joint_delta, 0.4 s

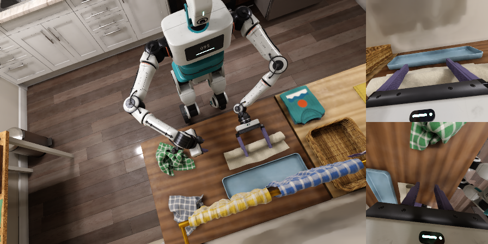R joints 84 41 -82 78 100 -81 -52, 549 -177 921, 1 34 -94, -100 3 0, 50. L joints 75 18 -123 84 -16 -72 -53, 668 100 848, 99 -1 -17, -1 -100 0, 128. Torso joints 346. Base. Camera 790 -227 1976, -37 -1 -93, 33 93 -14

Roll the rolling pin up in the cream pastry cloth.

R500499500498500500499500 L497467499400512573519500 B500500500
